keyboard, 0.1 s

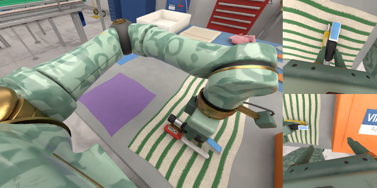R 308 167 -10, 0 100 0, 94 0 -35, 110. L 151 317 135, 1 100 -1, -64 0 -77, 28. Base. Head 40 49. Camera 380, 0 75 66, 100 0 0

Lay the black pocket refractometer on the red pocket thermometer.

L> f1 x9
